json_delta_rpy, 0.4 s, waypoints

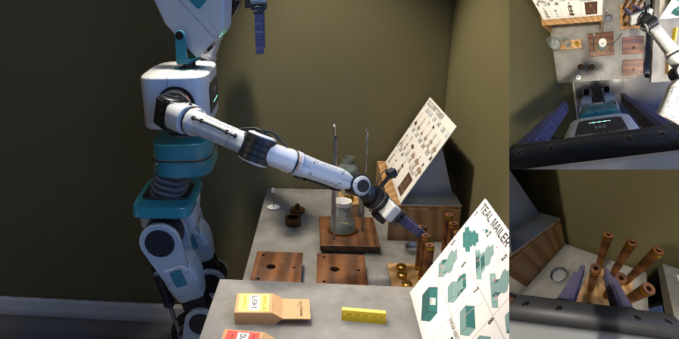R 768 -317 850, 75 14 -64, 18 -98 0, 46. L 303 4 1351, 0 0 -100, 0 -100 0, 128. Base. Camera 373 -1701 1555, -6 94 -34, 100 5 -3

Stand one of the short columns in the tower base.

{"right": {"position": {"x": 4.6, "y": -0.2, "z": -5.8}, "rotation": {"roll": -0.2, "pitch": -0.1, "yaw": -0.4}}, "left": {"position": {"x": 0.1, "y": 0.1, "z": -0.2}}, "base": {"forward": 0.6, "left": 0.0, "turn_left": 0.0}}
